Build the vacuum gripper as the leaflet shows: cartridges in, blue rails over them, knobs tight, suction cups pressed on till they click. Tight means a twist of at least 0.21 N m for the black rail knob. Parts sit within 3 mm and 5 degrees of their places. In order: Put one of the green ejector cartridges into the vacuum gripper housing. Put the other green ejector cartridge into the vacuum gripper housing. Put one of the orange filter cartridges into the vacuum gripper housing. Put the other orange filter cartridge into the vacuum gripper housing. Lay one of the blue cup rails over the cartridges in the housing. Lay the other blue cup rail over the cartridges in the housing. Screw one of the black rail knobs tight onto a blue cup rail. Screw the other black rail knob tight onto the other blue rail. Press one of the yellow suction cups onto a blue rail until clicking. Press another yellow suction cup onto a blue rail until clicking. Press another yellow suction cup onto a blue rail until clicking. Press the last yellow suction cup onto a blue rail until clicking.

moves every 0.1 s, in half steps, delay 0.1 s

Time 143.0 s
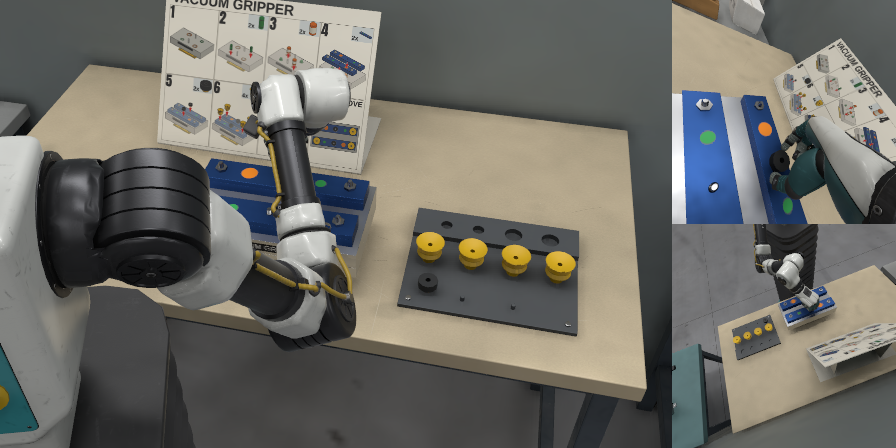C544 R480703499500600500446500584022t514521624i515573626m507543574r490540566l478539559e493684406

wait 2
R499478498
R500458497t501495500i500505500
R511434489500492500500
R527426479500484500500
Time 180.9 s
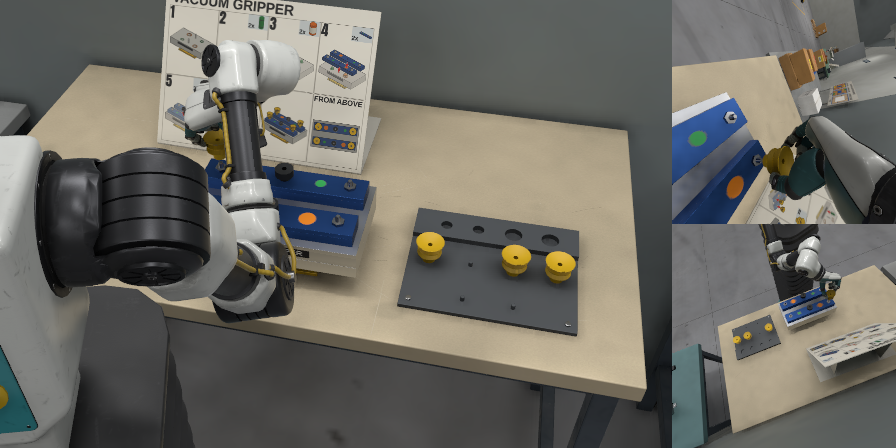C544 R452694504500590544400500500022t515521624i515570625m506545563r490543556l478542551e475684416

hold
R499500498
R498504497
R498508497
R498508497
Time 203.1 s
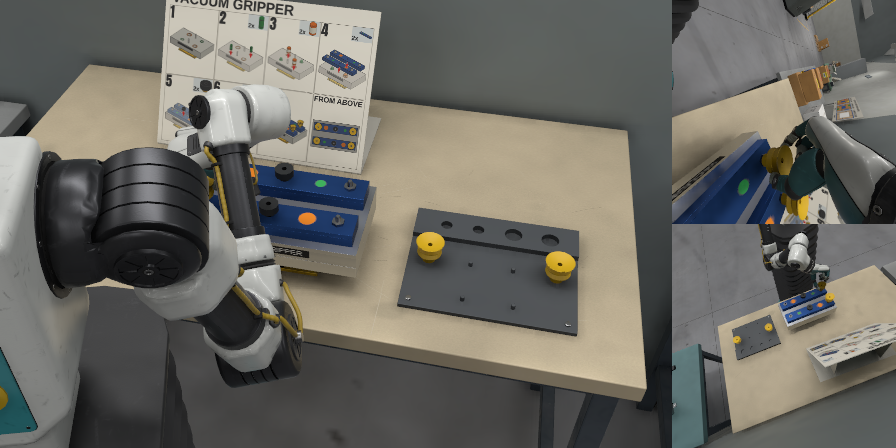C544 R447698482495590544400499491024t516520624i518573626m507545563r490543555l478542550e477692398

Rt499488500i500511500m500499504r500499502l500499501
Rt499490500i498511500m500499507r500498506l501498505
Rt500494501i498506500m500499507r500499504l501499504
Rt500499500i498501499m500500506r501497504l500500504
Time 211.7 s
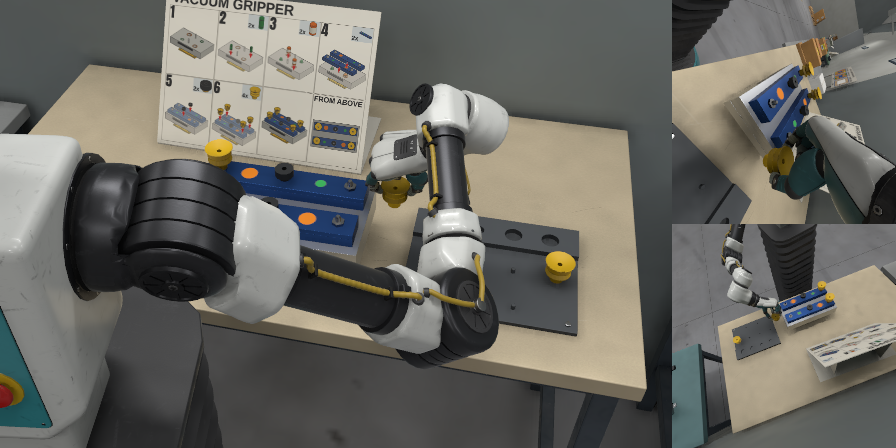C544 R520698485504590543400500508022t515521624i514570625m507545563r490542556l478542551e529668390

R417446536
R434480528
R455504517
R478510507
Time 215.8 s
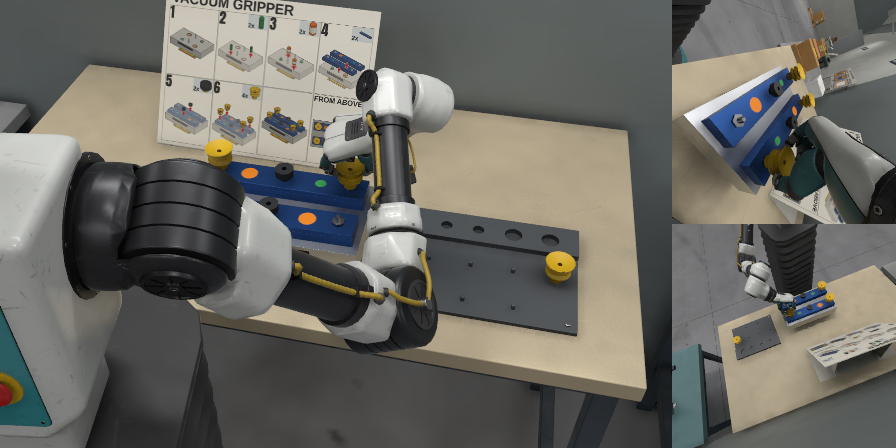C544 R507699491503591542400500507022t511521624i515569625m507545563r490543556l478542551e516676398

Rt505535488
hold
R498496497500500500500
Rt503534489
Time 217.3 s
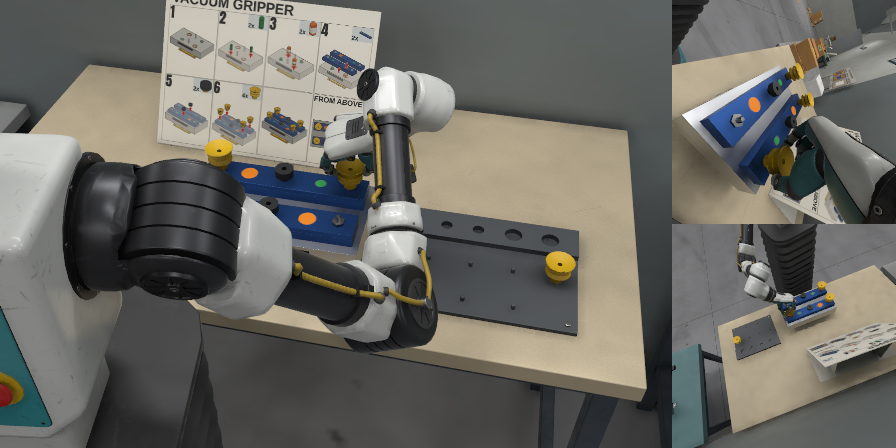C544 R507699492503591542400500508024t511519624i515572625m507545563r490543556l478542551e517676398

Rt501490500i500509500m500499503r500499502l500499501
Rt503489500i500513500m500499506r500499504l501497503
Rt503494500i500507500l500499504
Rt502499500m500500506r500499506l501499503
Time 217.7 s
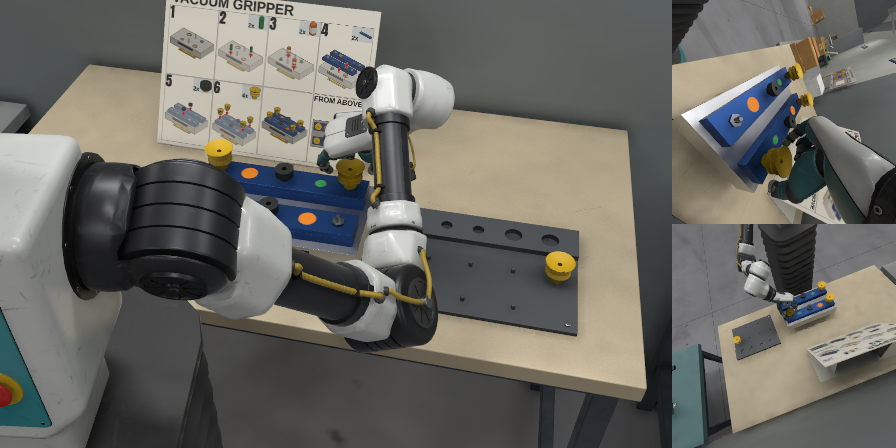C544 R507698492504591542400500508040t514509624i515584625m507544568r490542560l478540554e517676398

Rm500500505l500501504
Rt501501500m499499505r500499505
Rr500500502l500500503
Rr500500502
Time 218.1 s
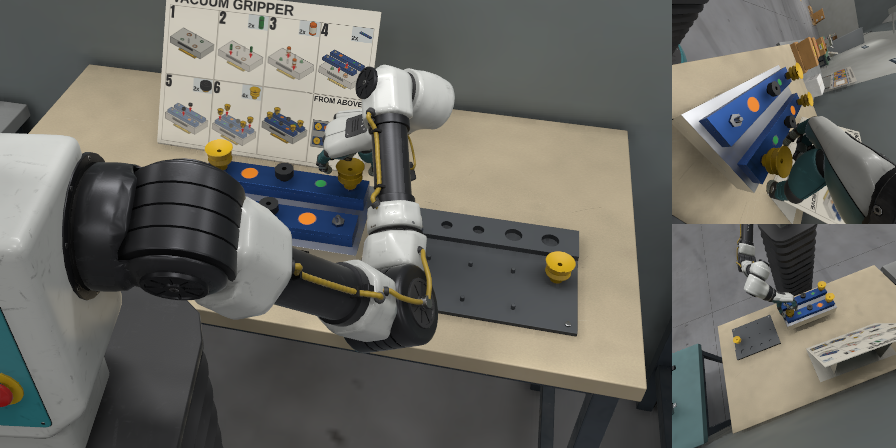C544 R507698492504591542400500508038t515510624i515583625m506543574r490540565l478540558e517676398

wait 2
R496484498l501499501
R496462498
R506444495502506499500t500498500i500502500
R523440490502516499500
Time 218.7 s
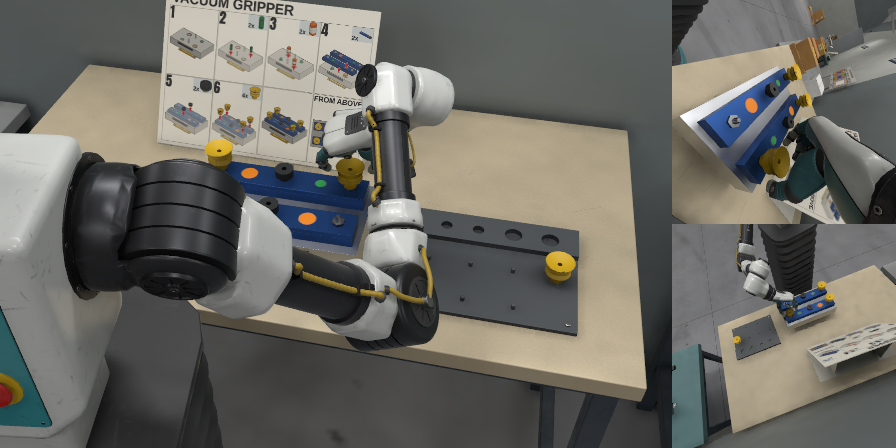C544 R507693492504591542400500509038t515510624i515583625m506543574r490540566l479539560e518674399

R543454484500528500500
R554474481500536500500
R560492479500540500500
R560502479502542499500
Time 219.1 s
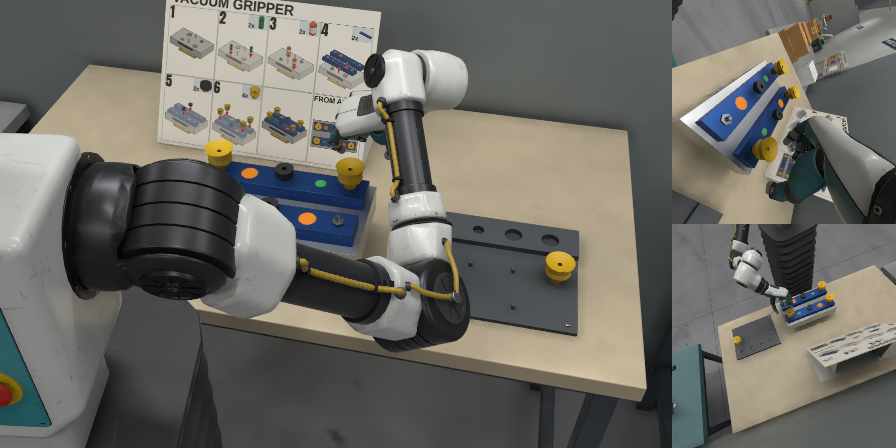C544 R516687489512591540404501527040t515509624i515585625m506543574r490540566l479539560e529668390

R560506479502542499500
R560508479502542499500
R561512481500540500500
R562514482500540500500
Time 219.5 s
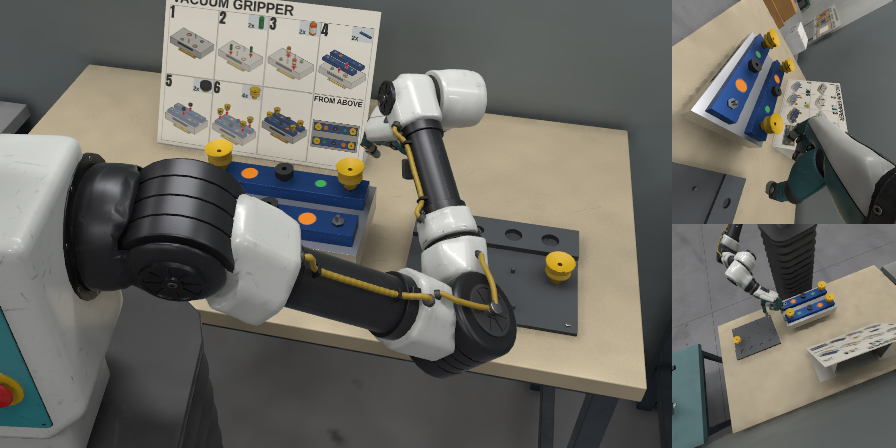C544 R528689485523590536415501553040t515509624i515585625m506543574r490540566l479539560e537661379

R562518482502540499500
R561518481502542499500
R561518481502542499500
R561520481502542499500
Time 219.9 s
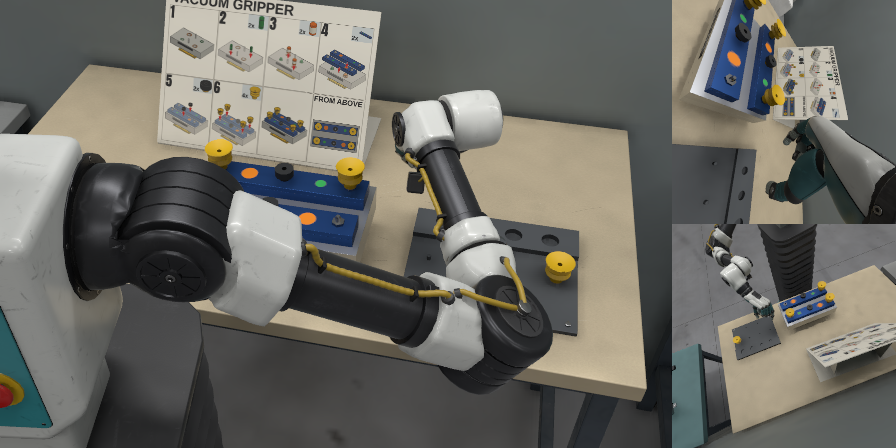C544 R541693481532590528433500574040t515509624i515585625m506543574r490540566l479539560e542654371

R561522484502540499500
R561522484500540500500
R561524484500540500500
R562524482499542498500
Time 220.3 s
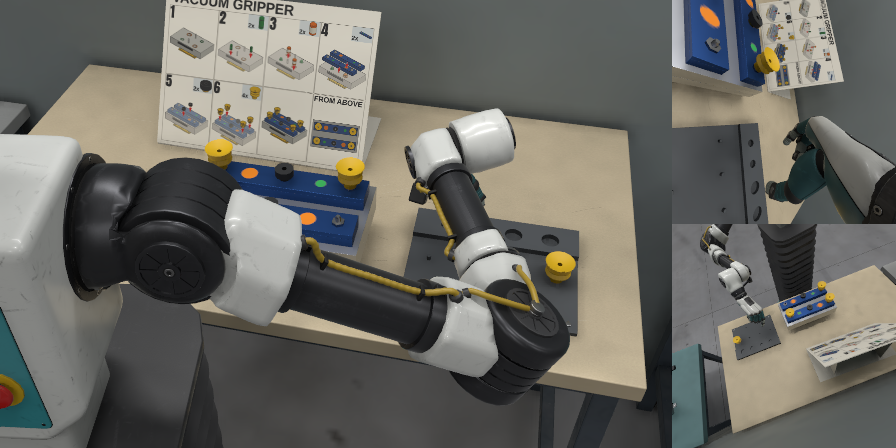C544 R554698477538590519456500590040t515509624i515585625m506543574r490540566l479539560e543653367

R562526482500542497500
R562526482500542497500
R562528482502542499500
R562528482502540499500
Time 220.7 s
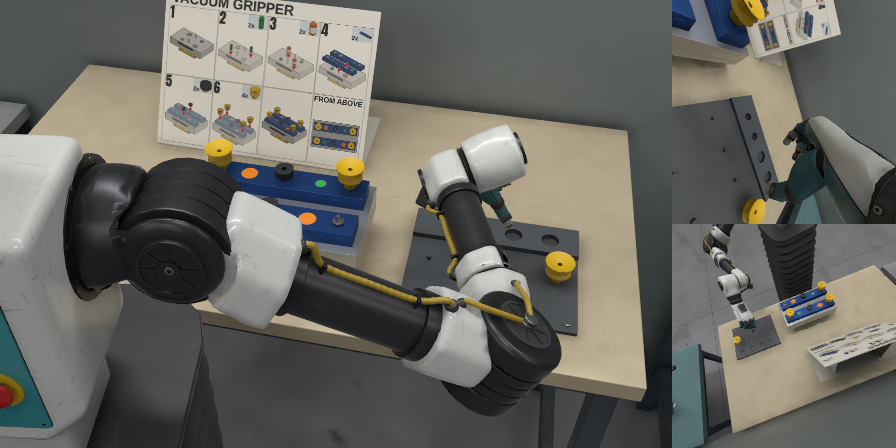C544 R567703473543590508482500598040t515509624i515585625m506543574r490540566l479539560e540658367

R563530484502540499500
R565532483499542498500
R565534483499542498500
R562536482500540497500
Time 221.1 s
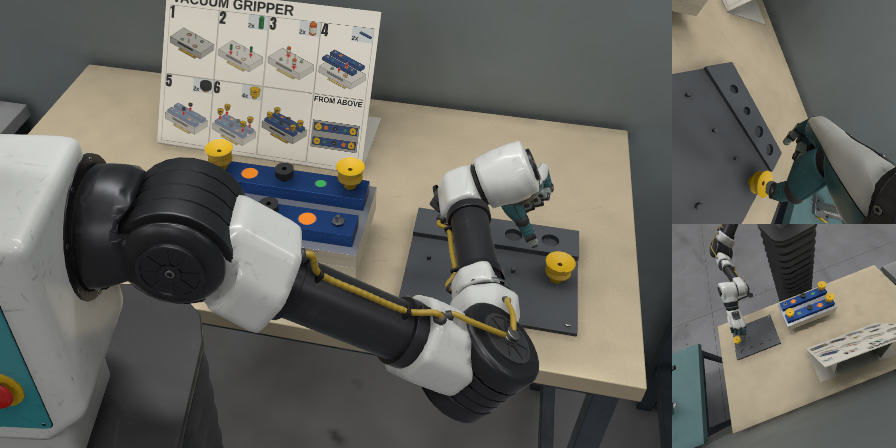C544 R582711469543590494514500599040t515509624i515585625m506543574r490540566l479539560e535665371

R556536485500536497500
R546536487502530499500
R530530492500520500500
R512520496
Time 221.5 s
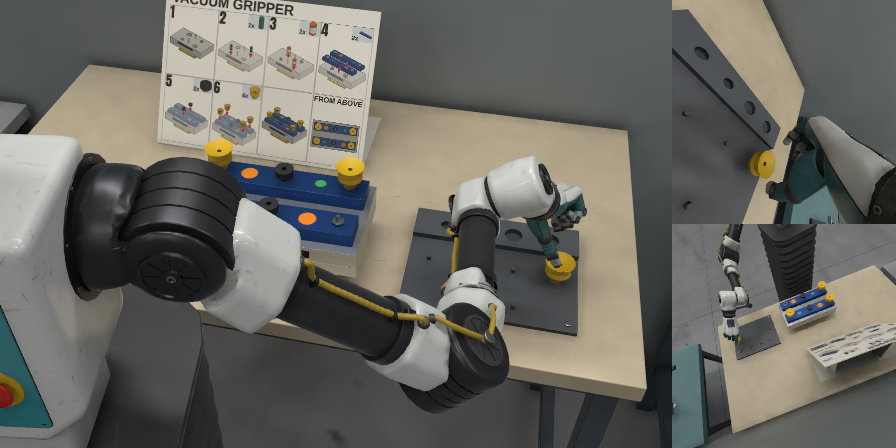C544 R591717467541590487533499594040t515509624i515585625m506543574r490540566l479539560e530670377

hold
R496500498500500497500
hold
hold
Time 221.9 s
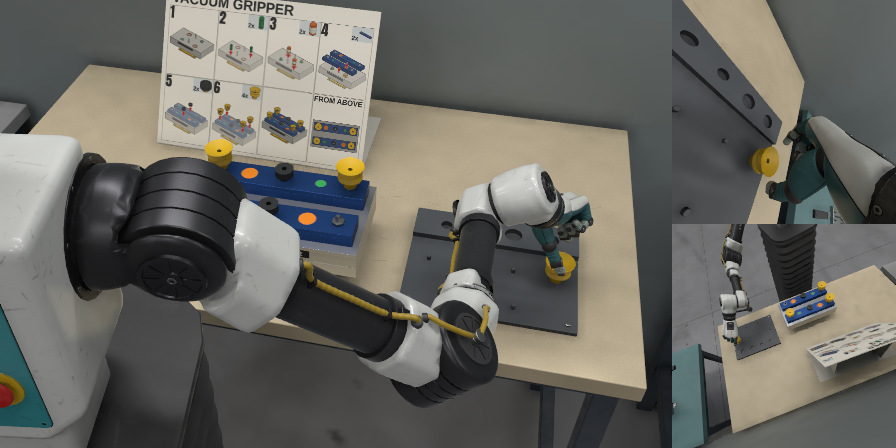C544 R591720466541590485535499594040t515509624i515585625m506543574r490540566l479539560e529671378

R500494500500500500500
hold
hold
R497504500
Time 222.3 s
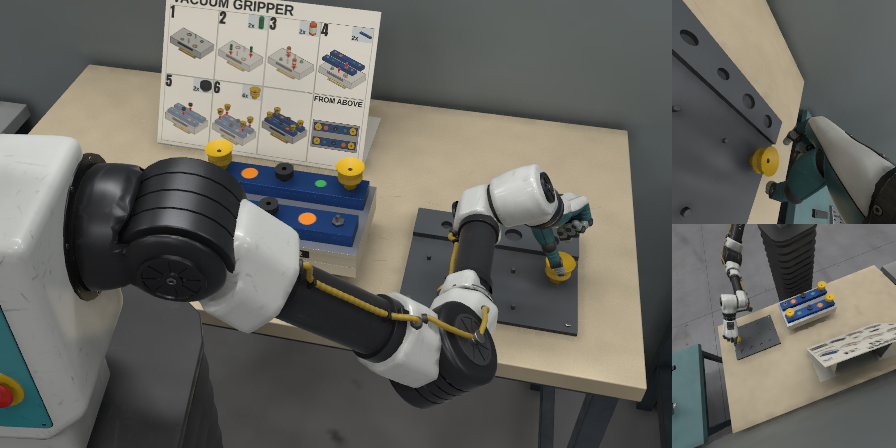C544 R592719466541590485535499594040t515509624i515585625m506543574r490540566l479539560e530671378

R496514498498498501500t500505500i500495500
R496528498
R497534500t500505500i500495500
R497528500t500504500i500495500
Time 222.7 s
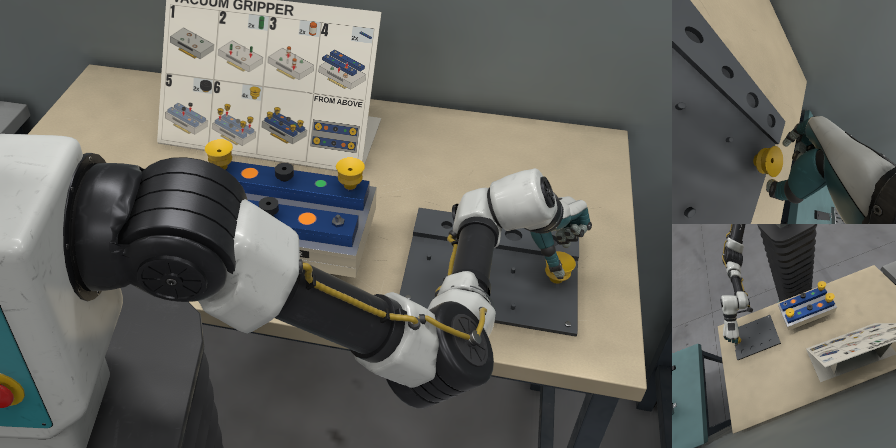C544 R592724466541590485534500594034t515513624i515580625m506543574r490540566l479539560e527673380

R497512500t500503500i500495500
R499500498t500503500i500495500
Rt500504500i500495500
Rt500504500i500495500
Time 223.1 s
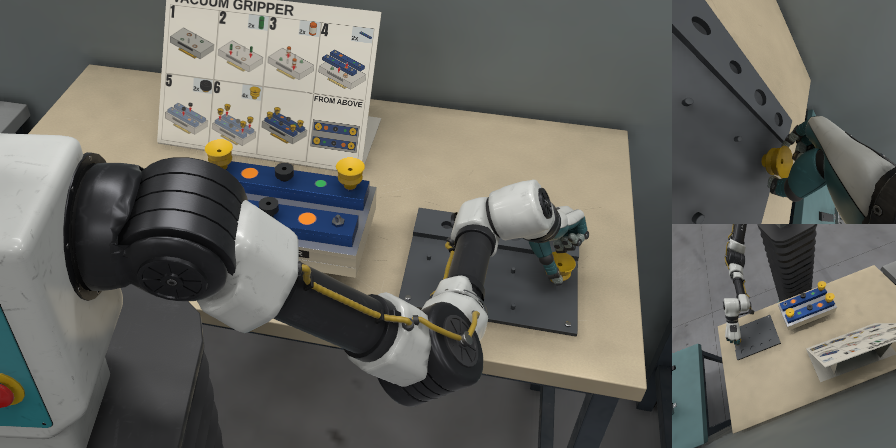C544 R592727466541590485534500594028t515516624i515575625m506543574r490540566l479539560e526674380

Rt500504500i500495500
Rt500504500i500495500
Ri500496499r500500499
Rt501512498i501488497m501500498r500500497l500501498
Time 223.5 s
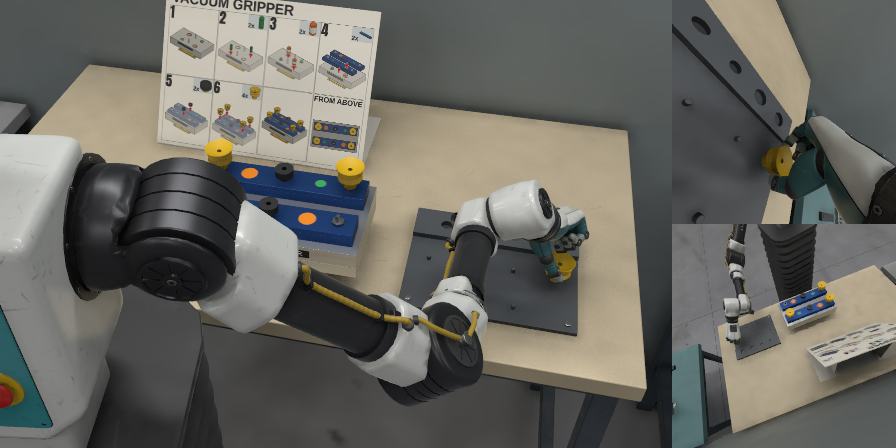C544 R592727466541590485534500594023t515519625i515571626m506543574r490540566l479539560e526674380

Rt501520495i502481494m501500497l501500497
Rt502522495i503480495m500500497r500500497l501500497
Rt502522494i503479494m500500497r500500497l501501497
Rt502522495m500500497r500500497l501500498
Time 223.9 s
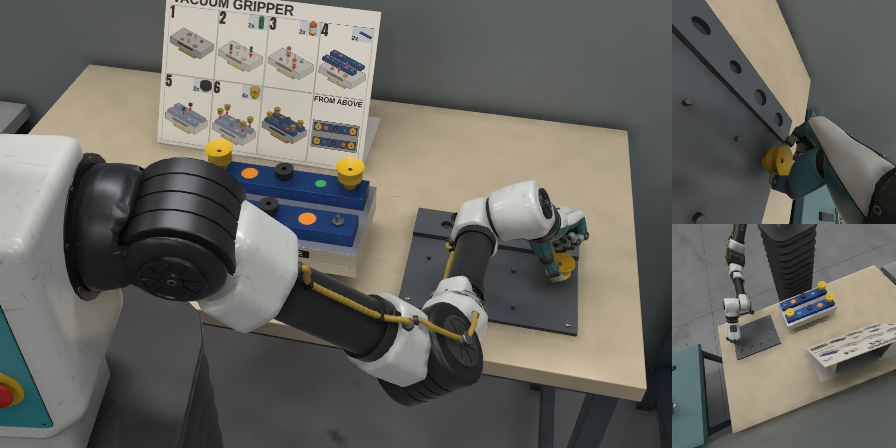C544 R592727466541590485534500594021t515521624i516570625m506543570r490540562l479539556e526674380

Rm500500497r500500497l500500498
Rm500500497r500500497l500500498
R497488500
R497474500m500500497r500501497l500501498
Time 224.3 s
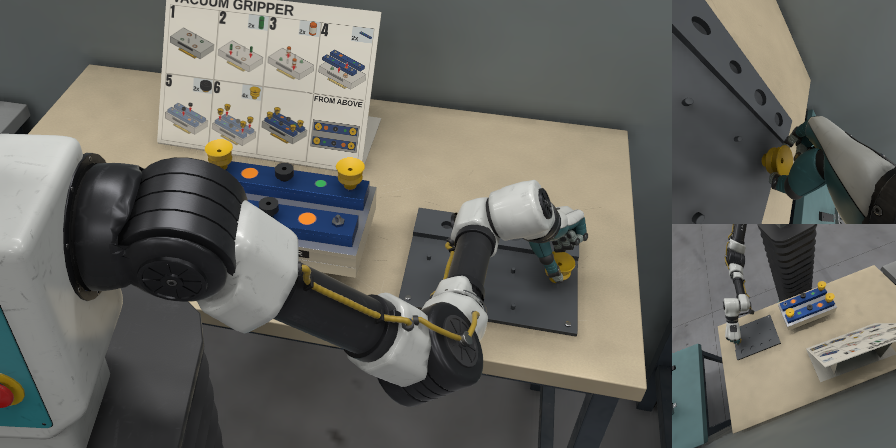C544 R591726466541590485534500594021t515521624i516570625m506543566r490540559l479540553e527674380

R482456499500496500500
R454442500500488500500
R424436500500480500500m500501498r500501499l500501499
R403438502500474500500
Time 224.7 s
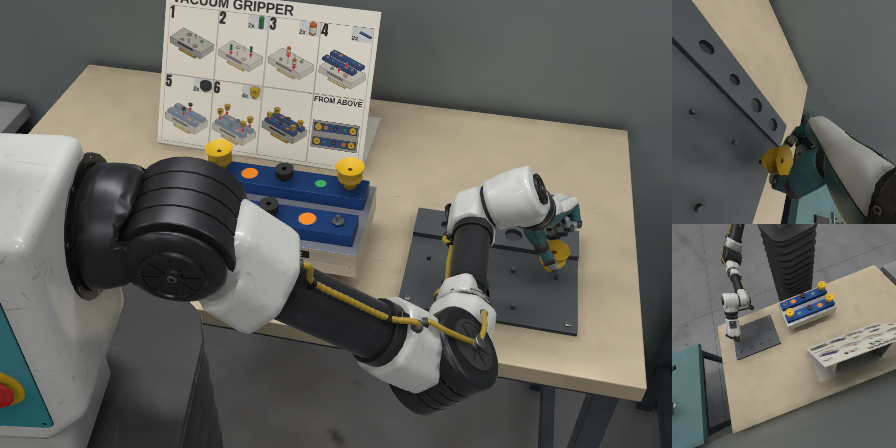C544 R584717467542590488528500596021t515521624i516570625m506543564r490541557l478541552e531670373

R391442503500470500500
R387446504498470501500m500501499r499501499
R387450504498470501500
R387452504498468501500
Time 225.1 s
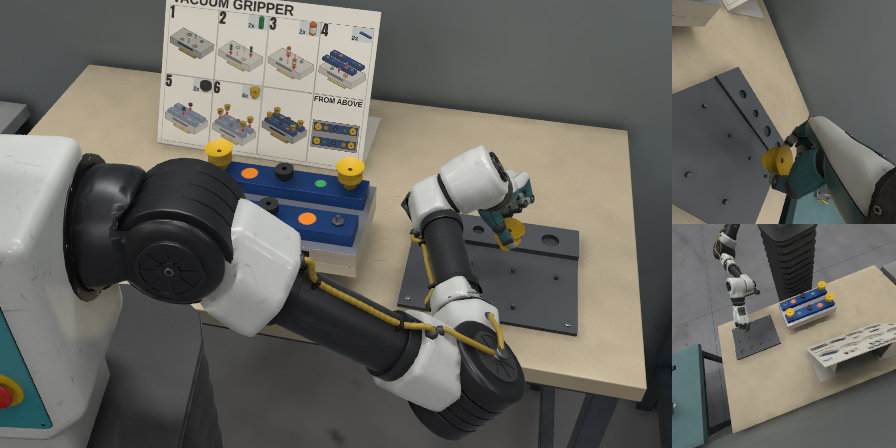C544 R563707467544590496508500600022t515521624i516570625m506545562r490542556l478541551e535666365

R385454505498468501500
R385454505500468500500
R382458505501468502500
R382460505498468501500
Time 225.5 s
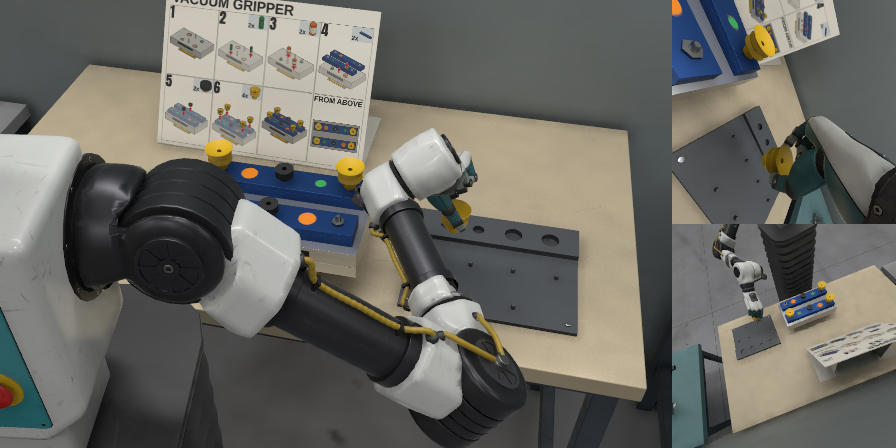C544 R542699468544590506487500599022t515521624i516570625m506545562r490542556l478541551e533668364

R381462506498468501500
R379464507498468501500
R382470507500468500500
R381476506500466500500
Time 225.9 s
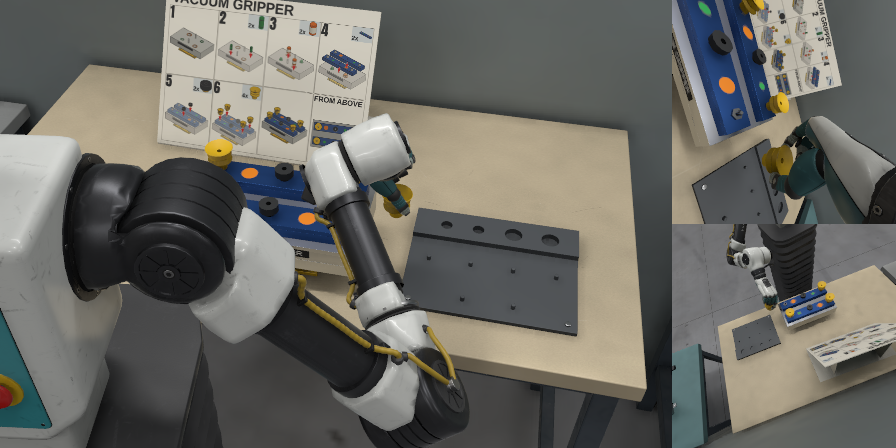C544 R519692470541590515466500594022t515521624i516570625m506545562r490542556l478541551e516683371

R392488504500470500500
R415504505498476501500
R447516503498486501500
R476516501
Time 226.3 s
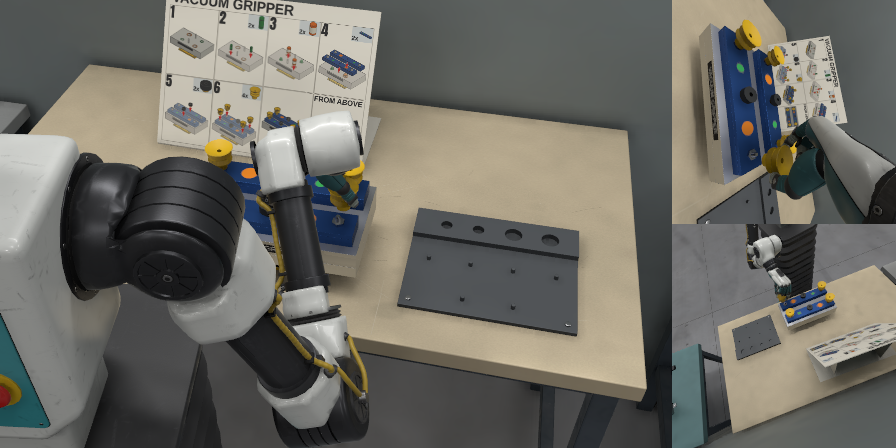C544 R501693471538590521450500587022t515521624i516570625m506545562r490542556l478541551e494694377

R494508499
hold
hold
hold
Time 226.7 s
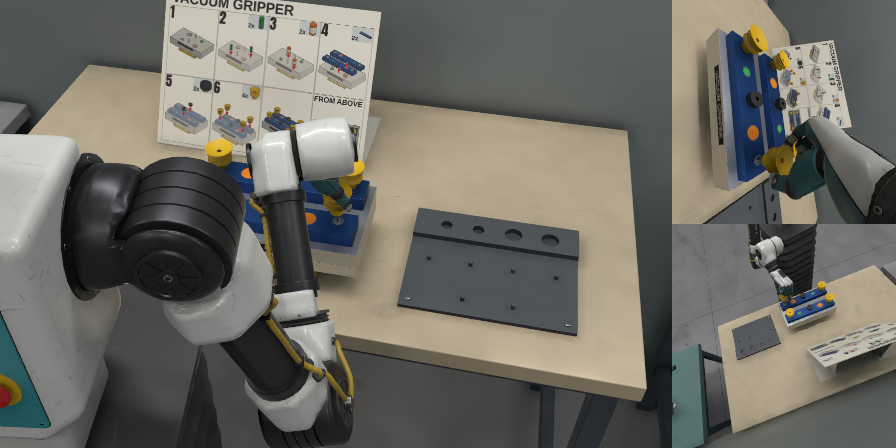C544 R502694471538590521450500587022t515521624i516570625m506545562r490542556l478541551e493694377

hold
hold
hold
R497498502
hold
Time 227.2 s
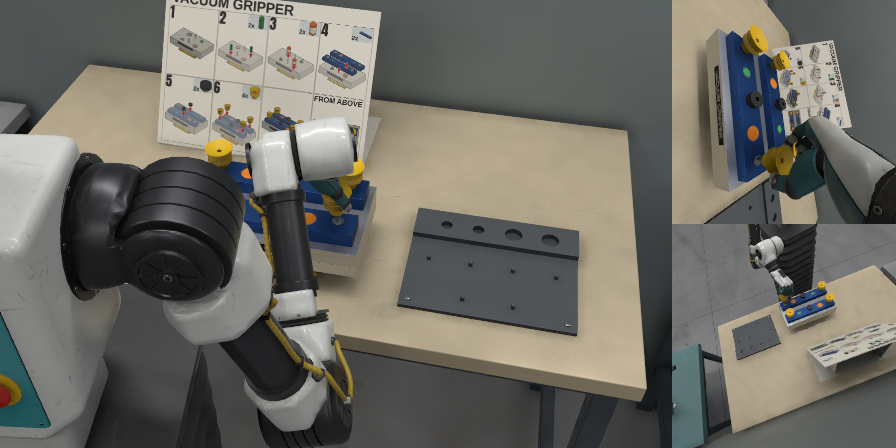C544 R501694471538590521450500587022t515521624i516570625m506545562r490542556l478541551e493694377

hold
hold
R500500500
R500504500503500500500
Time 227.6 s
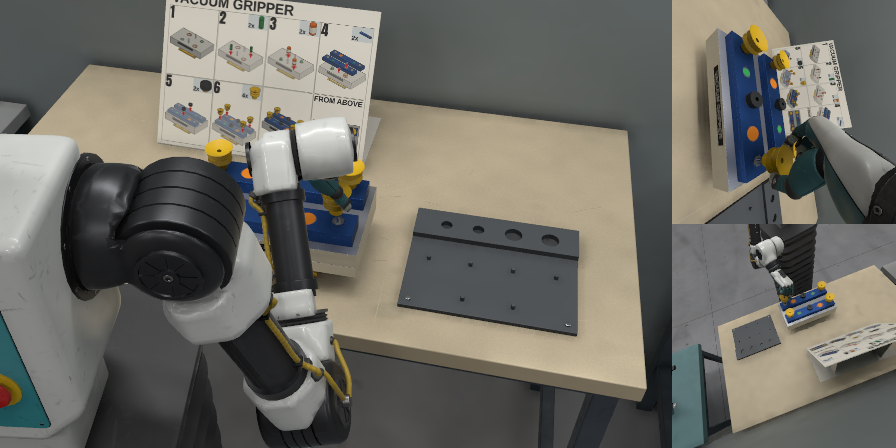C544 R501694471538590521450500587022t515521624i516570625m506545562r490542556l478541551e493694377

R502508499
R499510498503500500500
R498510501
R497510500
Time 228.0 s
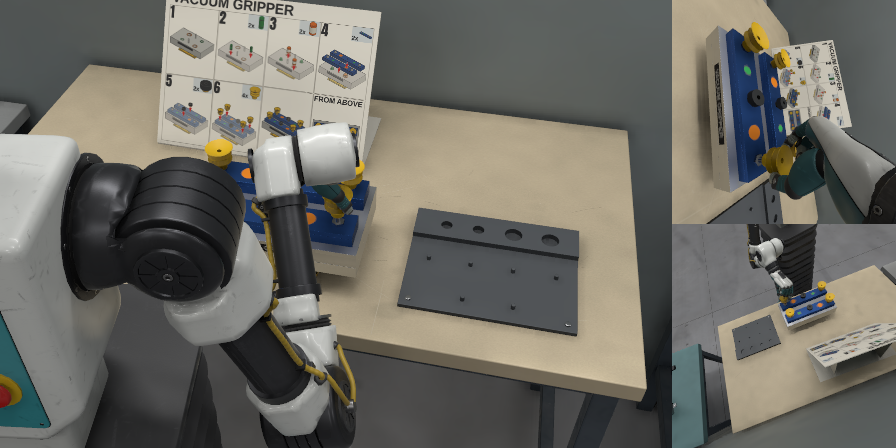C544 R502696471537590523450499587022t515521624i516570625m506545562r490542556l478541551e493694374

R497510500
R497510500
R498510501
R498510501
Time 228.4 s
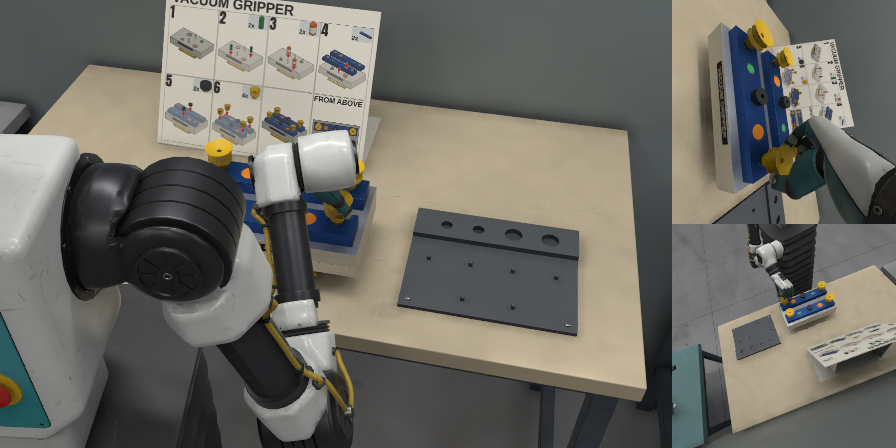C544 R502698471537590523450499587022t515521624i516570625m506545562r490542556l478541551e493695373

R497508500
R497498500
R498496501
hold
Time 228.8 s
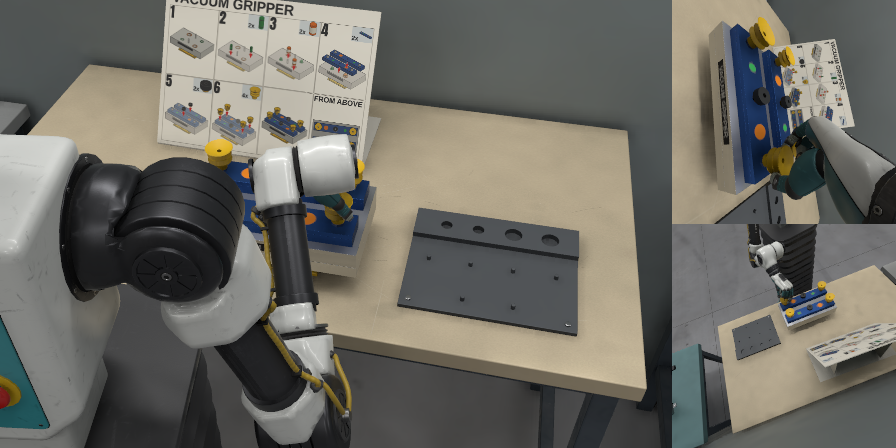C544 R502699471537590523450498587022t514521624i515570625m506545562r490542556l478541551e493695373

hold
hold
hold
R497506500
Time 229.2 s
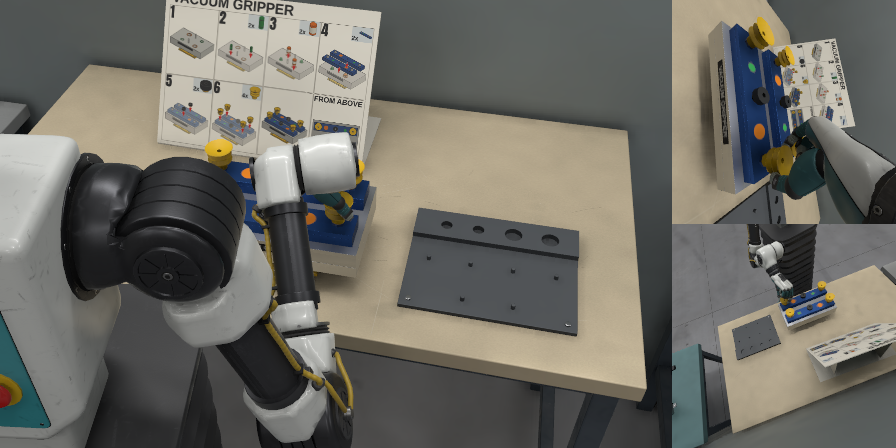C544 R502699471537590523450499587022t514521624i516570625m506545562r490542556l478541551e493695373

R497514500t505531490i504471490m500500501r500501500
R497520500t505533489i504468488
R497524500t506533489
R497528500i499467487
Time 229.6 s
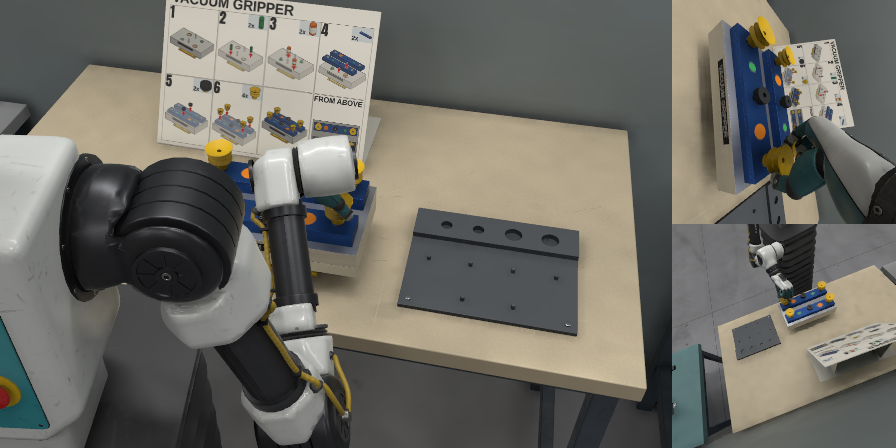C544 R502699471538589524450497587019t510523623i527569626m506545563r490543556l478541551e492695372

R499528498t510530490i489472488
R500528497i489473489
R502522499i496470488
R507506502
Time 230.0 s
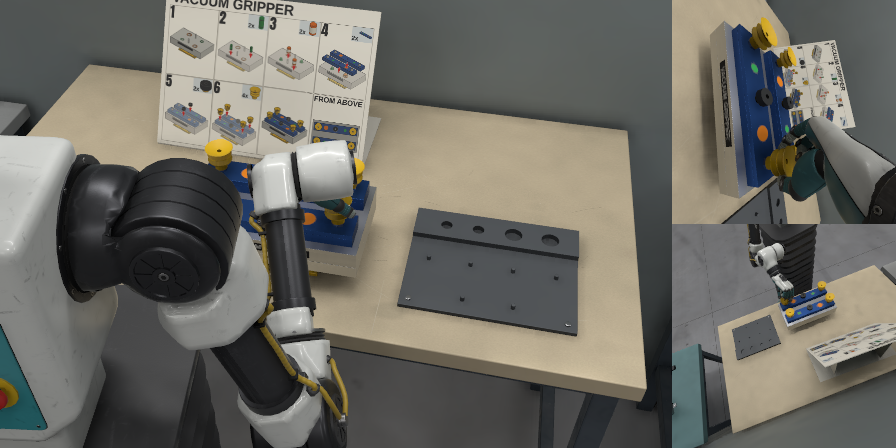C544 R501701471537590525450497586019t501522622i517568624m506545563r490543556l478541551e492695371

R510492503
R507484502
R506480501t513533490
hold
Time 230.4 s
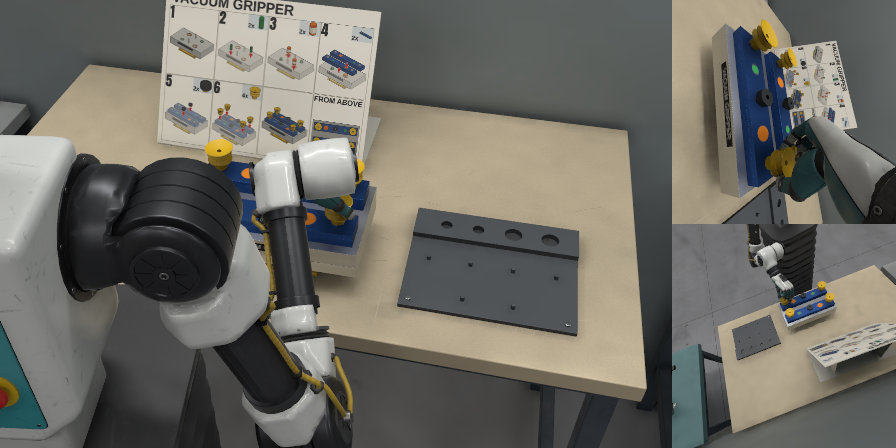C544 R501700471536590523449498586021t505521623i518568625m506545563r490543556l478541551e494694372

R504482502t509533490
hold
hold
R499496498500500500500
